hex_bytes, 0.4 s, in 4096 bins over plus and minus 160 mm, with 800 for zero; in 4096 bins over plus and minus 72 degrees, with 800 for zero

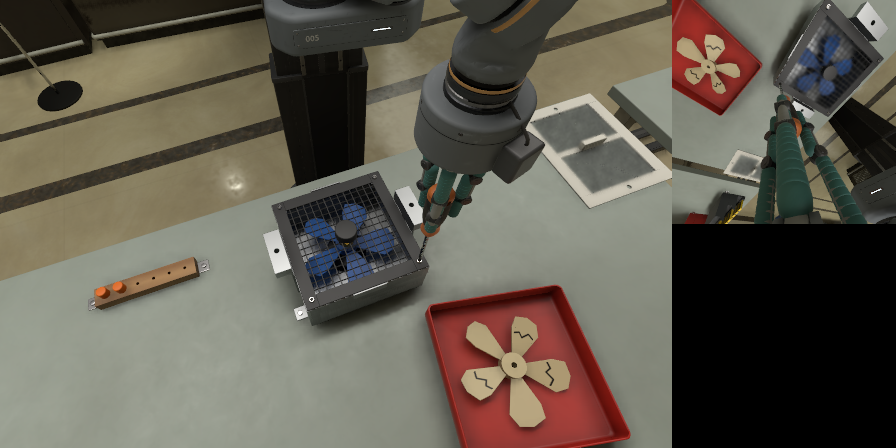R 117 435 271, 0 100 -1, -100 0 -9, 31. Base. Camera 687, -4 86 50, 100 4 0

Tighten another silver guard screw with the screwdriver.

80C7EC8027F67FACF6D54800800800
